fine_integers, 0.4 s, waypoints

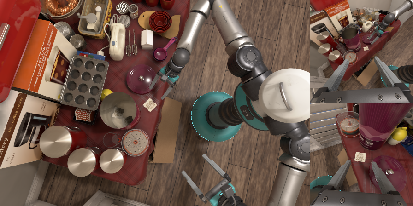R 338 -280 109, 59 20 -78, 31 -95 -2, 66. L 383 52 368, 14 -74 -66, -99 -12 -7, 80. Camera 447 -111 1100, -7 -13 -99, -87 50 0
33796,-28039,10929,-28226,-4326,-9888,6631,38250,5182,36752,18308,-16675,9008,8000

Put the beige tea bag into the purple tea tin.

33657,-27247,8958,-28304,-4650,-9738,6631,38222,5182,36759,18307,-16674,9008,8000
